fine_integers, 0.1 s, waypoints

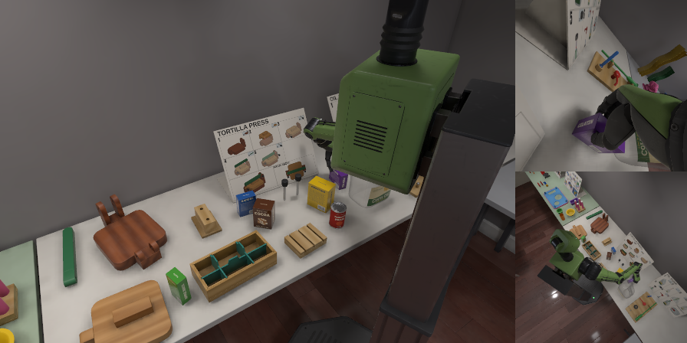R 337 -509 807, -19 16 -97, -59 -81 -2, 27, tips 15 24 124, 25 66 125, 6 67 125, -10 41 59. Base. Camera -113 632 1668, 49 -64 -59, -81 -59 -3
33659,-50881,80669,-28826,9357,3459,2731,1497,2384,12431,2476,6574,12540,612,6656,12487,-1005,4078,5891,0,0,0

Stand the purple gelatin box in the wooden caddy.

33740,-50908,81483,-28912,9389,3520,1304,1907,6035,11025,2148,4612,11843,531,4966,11779,-1004,4149,5762,-2,0,-7
